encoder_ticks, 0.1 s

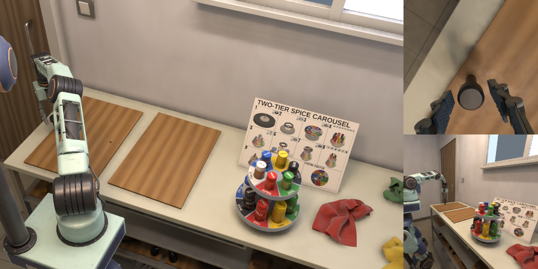R joints -32 70 28 45 -28 70 3, 538 456 104, 0 0 -100, 76 -65 0, 60. Torso joints 407. Base. Camera -556 -506 1302, 70 19 -68, 32 -94 6
1689,2844,2368,2560,1730,2842,2081,60,407,0,0,2048

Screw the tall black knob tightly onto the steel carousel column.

1688,2845,2368,2559,1730,2842,2081,30,407,0,0,2048
